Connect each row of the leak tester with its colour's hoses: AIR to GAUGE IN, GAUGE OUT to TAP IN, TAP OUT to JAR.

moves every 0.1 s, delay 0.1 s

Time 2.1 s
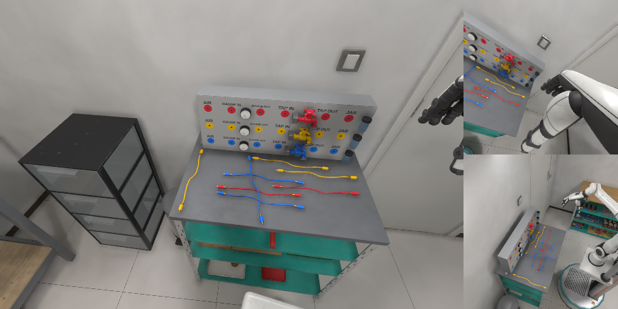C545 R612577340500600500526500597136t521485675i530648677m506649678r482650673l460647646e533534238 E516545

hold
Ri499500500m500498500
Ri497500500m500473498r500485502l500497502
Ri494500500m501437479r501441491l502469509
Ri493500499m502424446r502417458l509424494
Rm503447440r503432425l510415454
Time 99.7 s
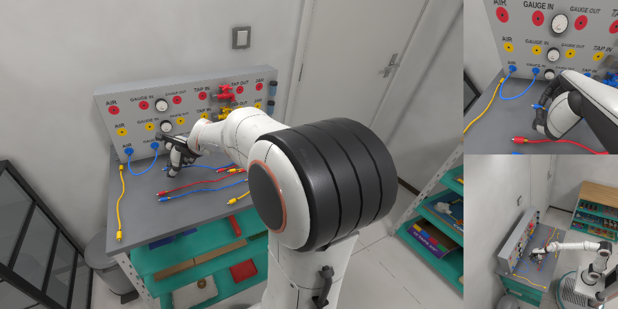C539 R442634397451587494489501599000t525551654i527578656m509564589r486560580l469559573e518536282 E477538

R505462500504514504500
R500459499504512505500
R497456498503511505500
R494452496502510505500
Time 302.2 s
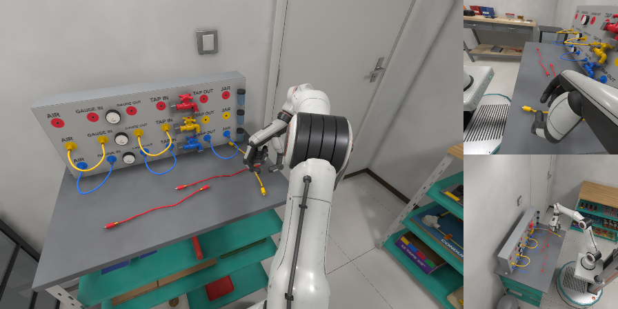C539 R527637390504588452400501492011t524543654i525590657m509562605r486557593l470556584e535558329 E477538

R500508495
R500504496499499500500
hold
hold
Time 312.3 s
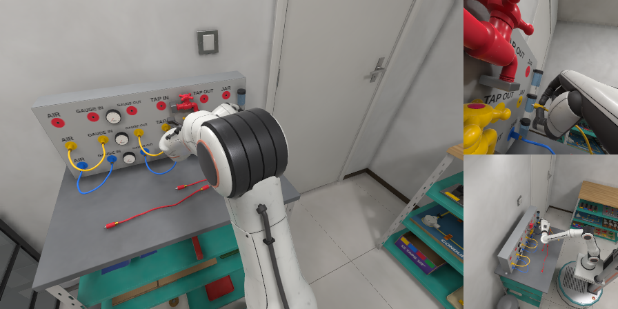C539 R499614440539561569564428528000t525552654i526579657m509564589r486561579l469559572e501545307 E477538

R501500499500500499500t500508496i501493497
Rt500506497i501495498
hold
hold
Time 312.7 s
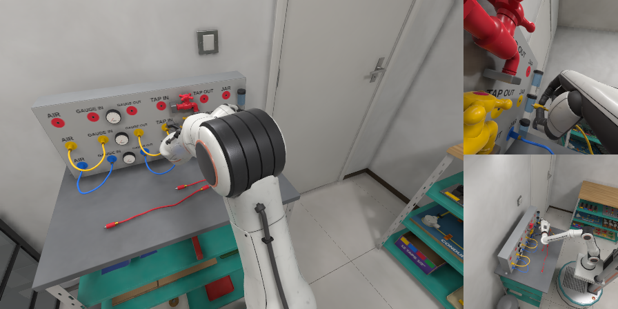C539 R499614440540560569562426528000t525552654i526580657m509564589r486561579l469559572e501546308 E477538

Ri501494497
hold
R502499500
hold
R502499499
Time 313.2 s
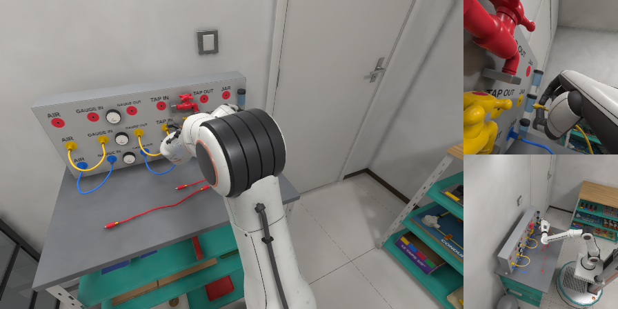C539 R499614440540560569562427528000t525552654i526580657m509564589r486561579l469559572e501546308 E477538

hold
hold
hold
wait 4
R496499510500502500500t501509496i502491495m500500501l500500501
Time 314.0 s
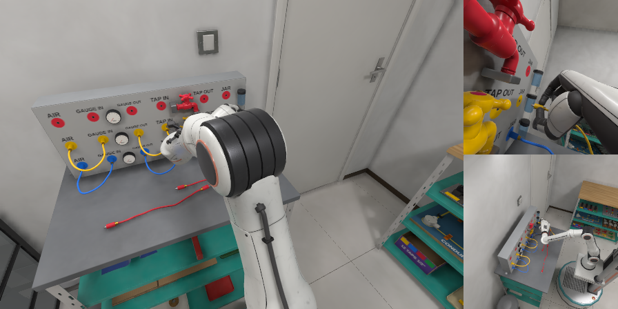C539 R500614440540560569562427528000t525552654i526580657m509564589r486561579l469559572e501546308 E477538

R491499519499504500500t501512494i502488493
R491500519t502514493i503487492
R495498511t502516492i503485492l501500500
R499498505t502519490i503483490
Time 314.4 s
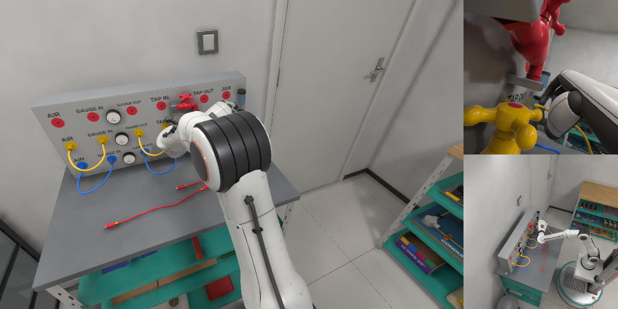C539 R496614447543561567563427526000t525552654i526579656m509564589r486561579l468560573e498550314 E477538

R499499503m500500499
R499499503t501514493i502487493m500501498r499501498l500500499
R499499503t501512494i500489494r499501499
R500499502501500501500i501489494
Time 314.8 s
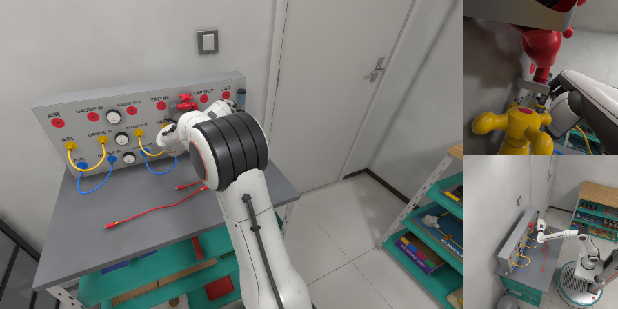C539 R496614449543561567563427526000t524552654i526579656m509565588r485562578l468560572e497551315 E477538

R500499502502501501500t503515493i503486493m500500501
R499500501502502501500t503518491i503484491l501500501
R498501501502502501500t504520489i503482489
R498501502502501501500t504523488i504479488
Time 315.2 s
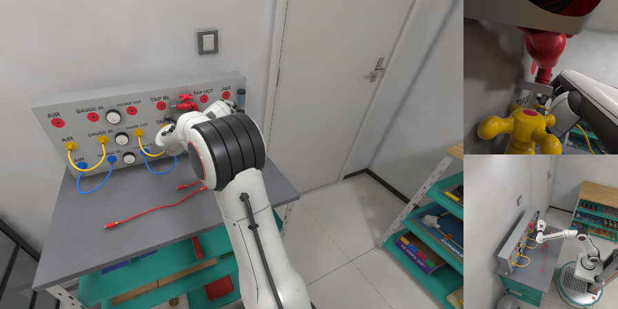C539 R495614449543559568565427523000t524553654i526580656m509565589r485562579l468560572e496552316 E477538

R499500502502501501500t505525486i505477486
Rt505525485i502475484r500499500
hold
Ri505476484
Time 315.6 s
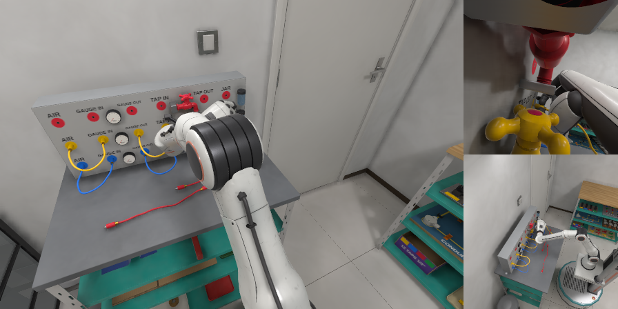C539 R495615449543559568566427520000t523553654i527580657m509565589r485561579l468560572e496552317 E477538

hold
R499499501
R498499502502502501500
R496499503504503502500
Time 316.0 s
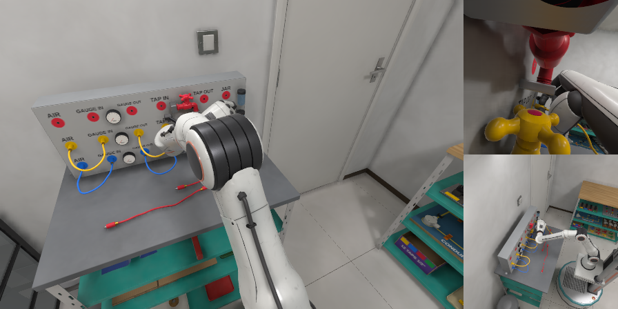C539 R495615449544558568566428519000t522553654i526580657m509565589r485561579l468560572e495553318 E477538

R495499504504503501500
R495499506503502500500t507525485
R495499507503501501500
R496500508502501501500t506525486i505475484
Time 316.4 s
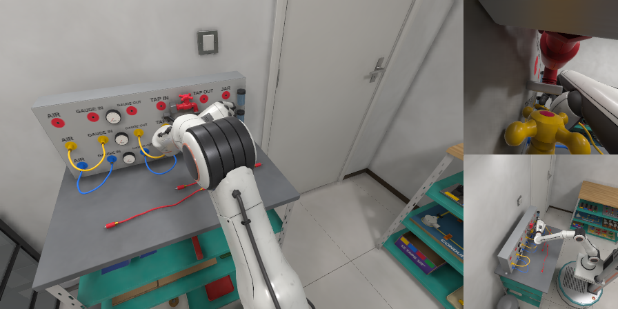C539 R494615450546556569569428512000t522553654i526580657m509565589r485561579l468560572e493556320 E477538

R496499508499499499500
R497497508496496497500
R497497508496495498500
hold
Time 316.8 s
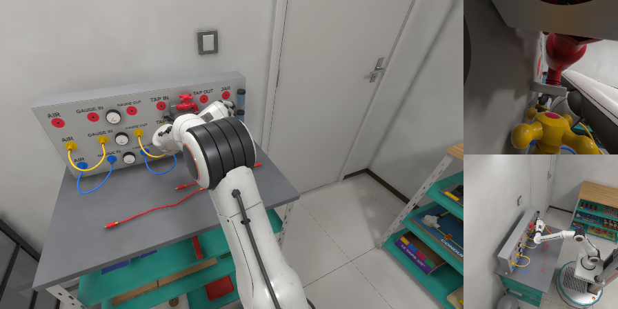C539 R494614452544557569567428517000t521554654i526580657m509565589r485561579l468560572e494555320 E477538

hold
R497499504
Rt506521488i504478486
R499499502497497498500t503509496i502490495
R502498499493495496500t500499500i499500500l500500501
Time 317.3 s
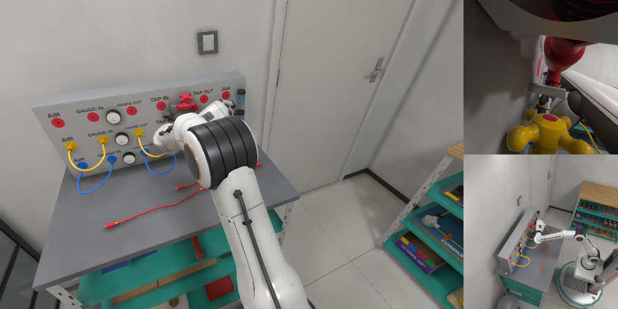C539 R494614452544558569567428518000t521554654i526580657m509565589r485561579l468560572e494554319 E477538

R503498498493496497500i500501500l500500501
R502499499497498499500t500499500i500502500l501500500
Rt500498499i500502500l501500500
Rt499497499i499503500
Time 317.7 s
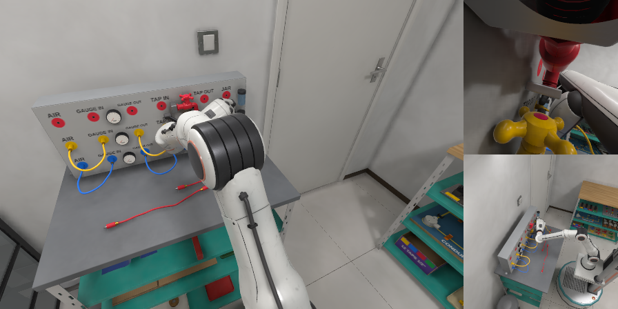C539 R494614451542561567563427526001t521551654i526582657m509565589r485561579l468560573e496552317 E477538

Ri499503500
Rt500499500m500500501r500500501
R501499499t502500501m500499507r500499502l500499502
Rt503500501m500497510r500497509l502496505
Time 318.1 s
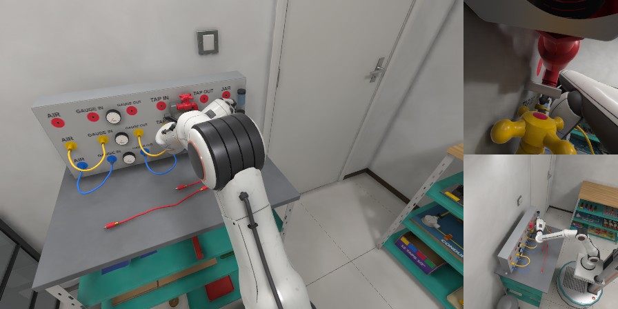C539 R495614451542561567563427526005t521548654i525585657m509564589r485561580l468560573e496552316 E477538

R499496495m500498511r500498506l502497508
R496492489t502500500m500498506r501496506l501499504
R494483481m499499505r501498505l500500502
R492474474t501498500i500501499m499500503l500500502
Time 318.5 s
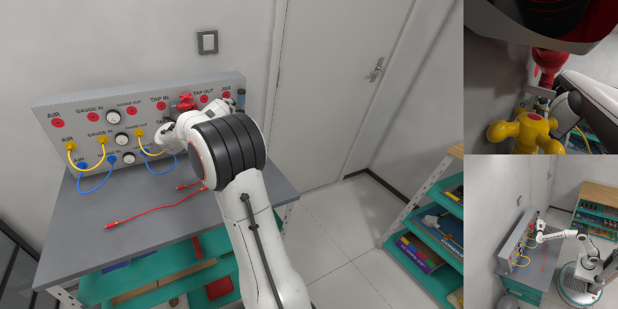C539 R493612448542561567563427526003t524548654i525585657m509561601r486556588l469556580e497550313 E477538

R491472471496498499500t500495500i499504499m500501503
R491475471490495498500m500501502r499501502l501500502
R495487476483490497500t500497500r499501502l501500502
R497500483478485497500i500501500l500500502
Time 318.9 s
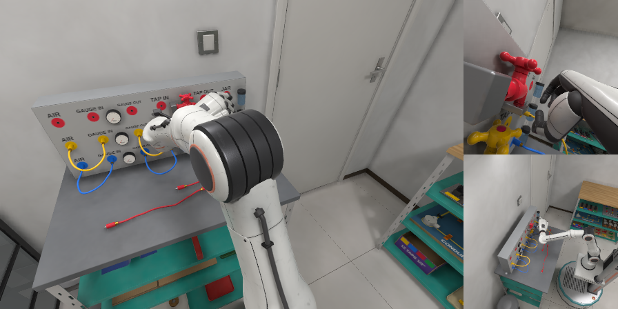C539 R489602436540566564560428536010t524544654i525589656m509562605r486557592l470556582e503542300 E477538

R500510488475481496500r500500501l500500502
R501514489475480496500
R503516487475479496500l501499501
R504517486476478496500
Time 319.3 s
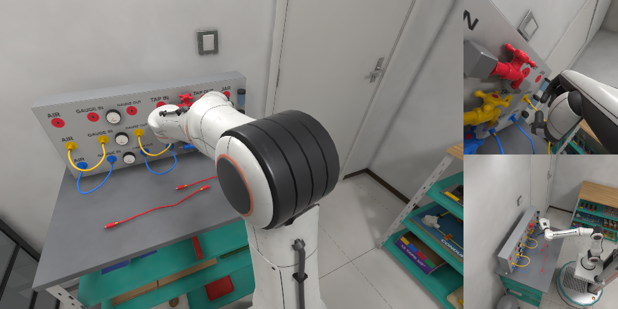C539 R488608430530583546540445573011t524543654i525590656m509562605r486557594l469556584e513537288 E477538

R504519485477478497500
R504522484478478497500
R503523484480478497500
R503523484482479497500
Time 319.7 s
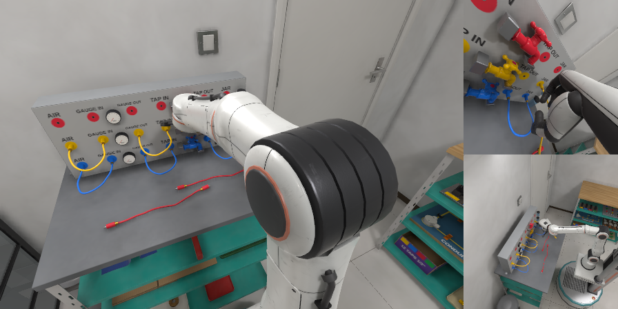C539 R489617422524594525509472596011t524543654i525590656m509562605r486557594l470555585e518536283 E477538

R504520485485481497500
R505517486487482498500
R505513486488482499500
R506509486489483499500
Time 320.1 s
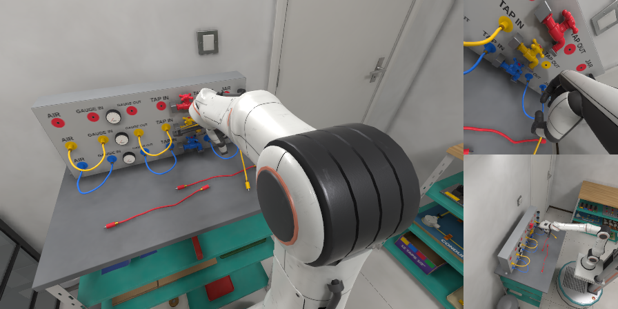C539 R490626415524596511480494598011t524543654i525590656m509562605r486557594l470555585e519536282 E477538

R506506486490483499500
R506503485490483500500
R506501485491482501500
R507500484491481502500
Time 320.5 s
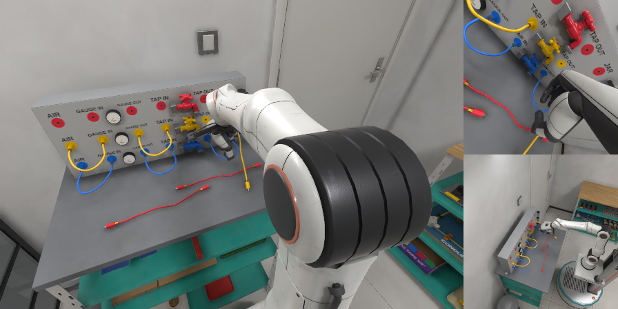C539 R493628409524597504455507589011t524543654i525590656m509562605r486557594l470555585e520535281 E477538

R508500484492480503500
R509500484492479504500
R511501484492478505500
R513502484492478506500
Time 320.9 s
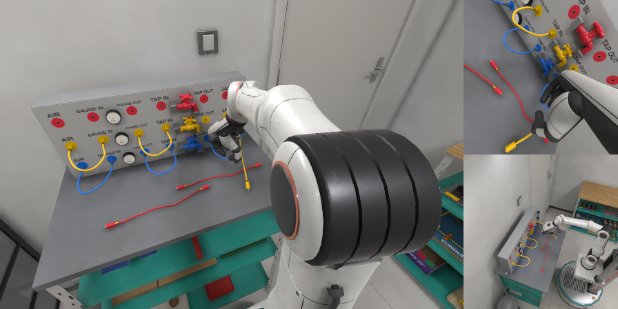C539 R496628402520598501430514570011t524543654i525590656m509562605r486557594l470555585e522536282 E477538

R515503483493476507500
R516504482493475508500
R516505482494475508500
R515507483494476508500
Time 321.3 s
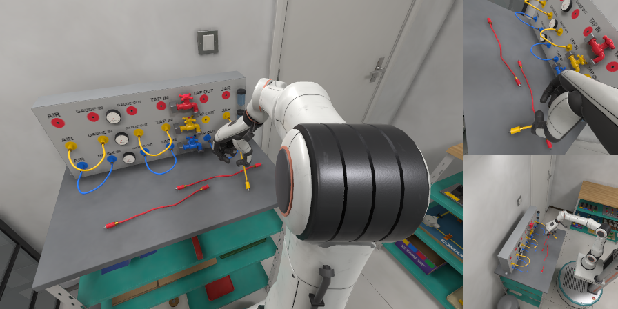C539 R501629394510599499408510538011t524543654i525590656m509562605r486557594l470555585e523536287 E477538

R513507486495479507500
R512508489495482506500
R509510492496487504500
R506511497496492503500
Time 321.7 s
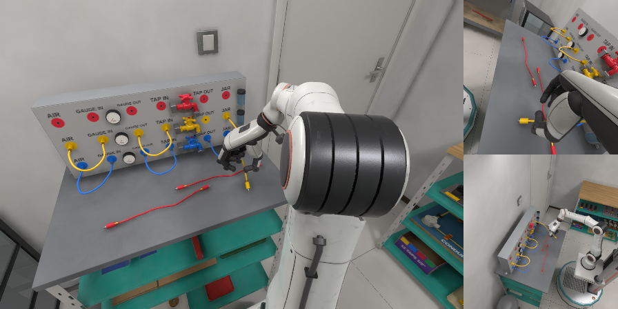C539 R506632389501600497400501509011t524543654i525590656m509562605r486557594l470555585e526538295 E477538

R503507499
R502503499498499500500
hold
R500500499
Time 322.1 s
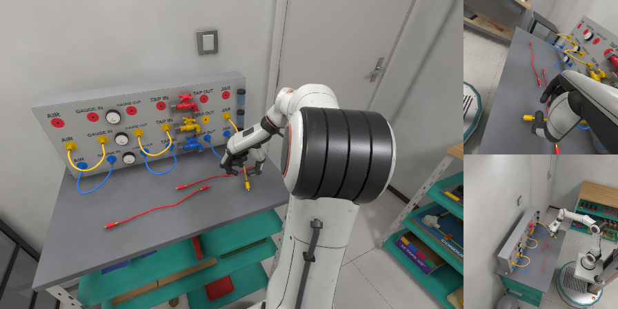C539 R507635388499600494400500504011t524543654i525590656m509562605r486557594l470555585e526539298 E477538

R500500500500500500500
hold
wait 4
R499500499
hold
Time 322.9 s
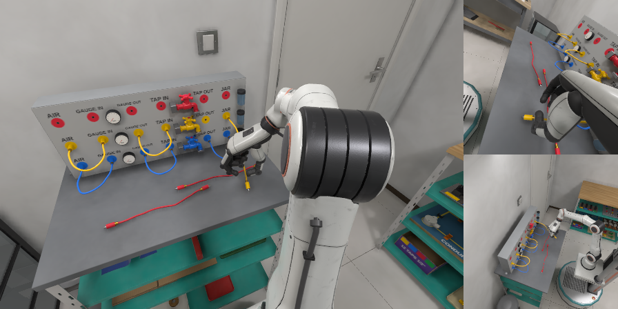C539 R507635388500600494400500504011t524543654i525590656m509562605r486557594l470555585e526539299 E477538

hold
R500499499
hold
R502501498501498500500
R506508496503491500500
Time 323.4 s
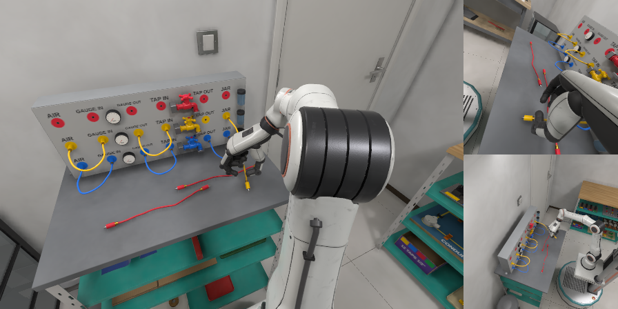C539 R507636388500600495400500502011t524543654i525590656m509562605r486557594l470555585e526539299 E477538

R509514494504486501500
R510516494504485501500
R509515495504487500500
R506513498502492500500
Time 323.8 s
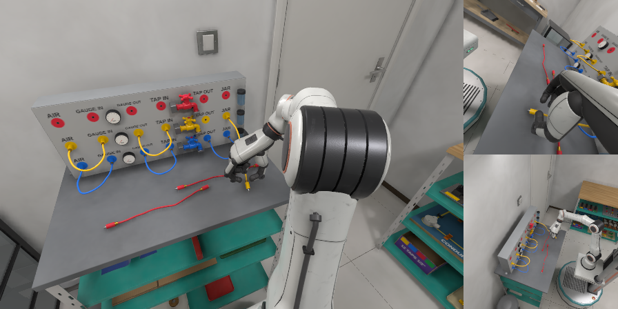C539 R510642386499600501402499482011t524543654i525590656m509562605r486557594l470555585e527540301 E477538

R503511502
R501508503
R499505502
R499503502
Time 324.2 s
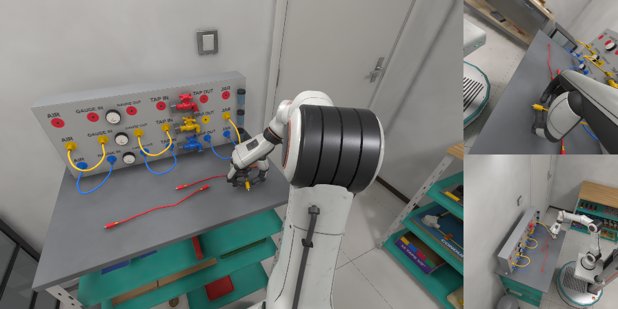C539 R511646387499600501402499479011t524543654i525590656m509562605r486557594l470555585e528542304 E477538

hold
R500500500
Rt500502500i500499500
Rt500505500i500495500
hold
